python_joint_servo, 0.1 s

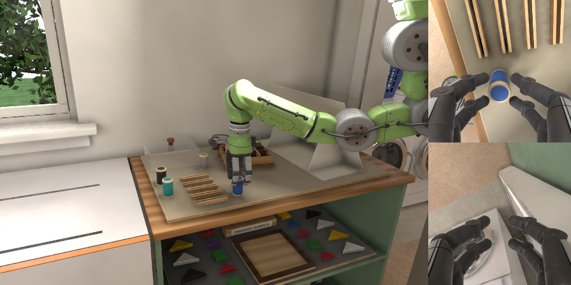R joints -9 37 36 25 158 101 54, 708 -53 81, 22 20 -96, -27 95 14, 24, tips 18 -20 147, 18 20 147, -18 20 147, -18 -20 147. L joints 92 -24 82 52 125 142 -122, 69 591 69, 1 -1 -100, 90 44 0, 28, tips 19 22 147, 18 -22 147, -18 -22 146, -18 22 147. Torso joints 657. Base. Camera -746 435 494, 90 26 -35, 28 -96 1
right.servo_j([-0.163, 0.646, 0.631, 0.436, 2.760, 1.759, 0.939])
right.gripper.move(0.024)
right.move_thumb(0.018, -0.020, 0.147)
right.move_index(0.018, 0.020, 0.147)
right.move_middle(-0.018, 0.020, 0.147)
right.move_ring(-0.018, -0.020, 0.147)
left.servo_j([1.607, -0.411, 1.428, 0.899, 2.176, 2.485, -2.123])
left.gripper.move(0.028)
left.move_thumb(0.019, 0.022, 0.147)
left.move_index(0.018, -0.022, 0.147)
left.move_middle(-0.018, -0.022, 0.146)
left.move_ring(-0.018, 0.022, 0.147)
torso.move(0.657)
base.move(0.000, 0.000, 0.000)

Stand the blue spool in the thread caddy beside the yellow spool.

right.gripper.move(0.023)
right.move_thumb(0.018, -0.020, 0.146)
left.servo_j([1.607, -0.413, 1.427, 0.903, 2.178, 2.483, -2.121])
left.gripper.move(0.019)
left.move_thumb(0.019, 0.017, 0.147)
left.move_index(0.018, -0.016, 0.147)
left.move_middle(-0.018, -0.017, 0.146)
left.move_ring(-0.018, 0.016, 0.147)
